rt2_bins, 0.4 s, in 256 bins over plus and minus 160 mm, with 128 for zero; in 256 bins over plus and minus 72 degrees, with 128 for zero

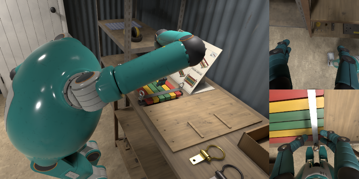R 452 -9 946, 1 1 -100, -2 -100 -1, 32, tips 0 -26 145, 12 24 146, -12 24 147. L 163 372 583, 51 0 -86, 0 -100 0, 126, tips 0 75 145, 12 -74 147, -12 -74 147. Base. Camera 6 -721 1441, 34 76 -55, 92 -39 3

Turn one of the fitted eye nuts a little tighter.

0 106 127 127 127 127 188 189 128 128 128 128 128 128 128 128 128 128 128 128 128 128 128 0 128 128 128 128 128 128 128 128 128 128 128 128
